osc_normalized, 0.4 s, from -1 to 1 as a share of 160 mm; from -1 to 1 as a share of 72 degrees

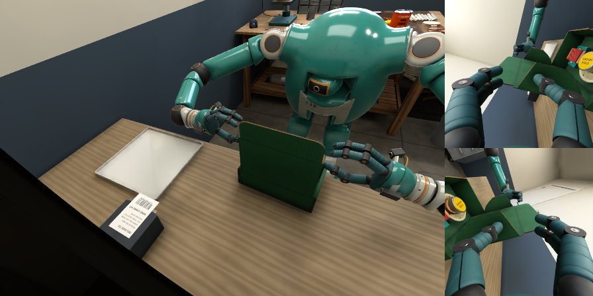R 541 -188 207, 14 98 12, 21 -14 97, 54, tips 0 -36 146, 12 35 147, -12 35 146. L 559 61 205, -4 -99 11, -21 -10 -97, 51, tips 0 34 145, 12 -35 147, -12 -35 147. Base. Camera 968 17 576, -63 -39 -67, -46 88 -8

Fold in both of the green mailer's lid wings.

[0.097, -0.008, -0.063, 0.010, 0.455, -0.041, 0.16, 0.000, 0.007, 0.000, 0.000, 0.000, 0.000, 0.000, 0.000, 0.000, 0.091, -0.010, -0.057, 0.066, 0.455, 0.049, 0.17, 0.000, 0.011, 0.006, 0.000, 0.000, 0.000, 0.000, 0.000, 0.000, 0.000, 0.000, 0.000]
